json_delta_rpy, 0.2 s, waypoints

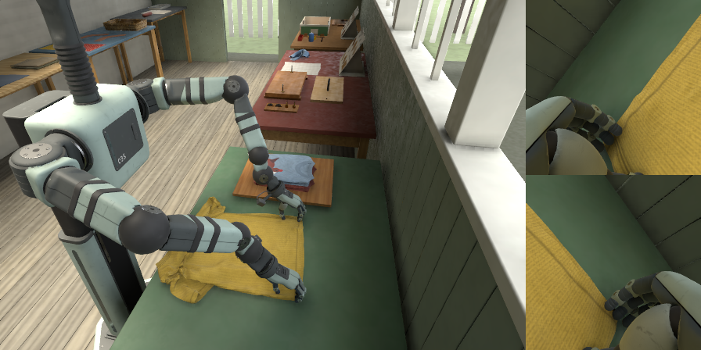R 608 -124 814, 2 0 -100, 100 6 2, 42, tips 13 12 104, 18 66 105, 3 66 105, -10 67 102. L 573 179 814, 3 0 -100, -100 -8 -3, 42, tips 12 -12 104, 17 -66 105, 3 -66 105, -10 -67 102. Base. Camera 676 -679 1610, -19 80 -58, 98 22 -2

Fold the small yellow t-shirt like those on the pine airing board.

{"right": {"position": {"x": -0.3, "y": -0.2, "z": -3.1}, "rotation": {"roll": -0.1, "pitch": 0.0, "yaw": 0.1}, "grip": 0.40, "thumb": {"thumb_x": 0.0, "thumb_y": 4.9, "thumb_z": 0.0}, "index": {"index_x": 0.0, "index_y": -4.7, "index_z": 0.0}, "middle": {"middle_x": 0.0, "middle_y": -4.5, "middle_z": 0.0}, "ring": {"ring_x": 0.0, "ring_y": -4.4, "ring_z": 0.0}}, "left": {"position": {"x": -0.4, "y": 0.1, "z": -2.7}, "rotation": {"roll": 0.1, "pitch": 0.0, "yaw": 0.0}, "grip": 0.27, "thumb": {"thumb_x": 0.0, "thumb_y": -5.0, "thumb_z": 0.0}, "index": {"index_x": 0.0, "index_y": 4.7, "index_z": 0.0}, "middle": {"middle_x": 0.0, "middle_y": 4.6, "middle_z": 0.0}, "ring": {"ring_x": 0.0, "ring_y": 4.6, "ring_z": 0.0}}, "base": {"forward": -0.1, "left": 0.0, "turn_left": 0.0}}
